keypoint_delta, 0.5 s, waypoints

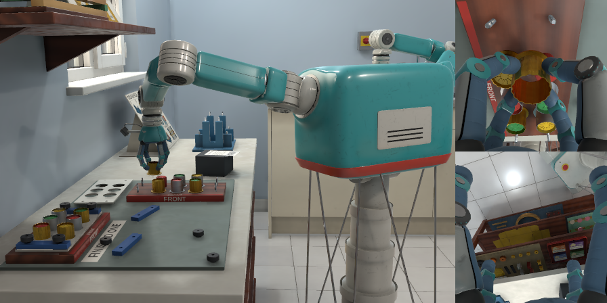R 542 200 1868, 0 100 0, -90 0 -43, 126, tips 0 -73 123, 72 0 123, 0 72 123, -72 0 123. L -234 356 1556, -1 100 0, -63 -1 78, 33, tips 0 23 122, 23 0 122, 0 -23 122, -23 0 122. Base. Camera 457, 0 20 98, 100 2 0

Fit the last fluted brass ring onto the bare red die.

R500500500 L517505516510500488494500514t500493497i490500496m500511496r511500496 B500500500
